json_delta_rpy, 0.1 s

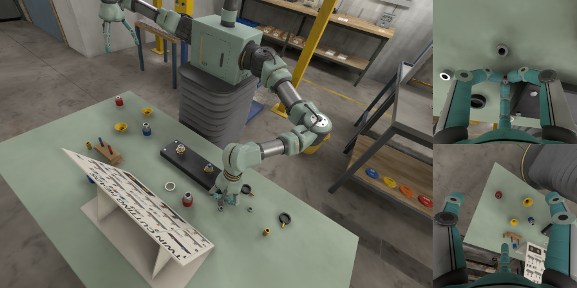R 345 -349 310, 0 0 -100, 0 100 0, 142, tips 0 -82 147, 71 41 147, -71 41 147. L 479 391 9, 0 -1 -100, 72 -70 1, 10, tips 0 13 132, 10 -6 132, -11 -7 132. Base. Camera 863 527 685, -62 -34 -71, -60 79 13

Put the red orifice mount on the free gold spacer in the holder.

{"left": {"position": {"x": 0.0, "y": -0.1, "z": 9.5}, "grip": 0.00}}
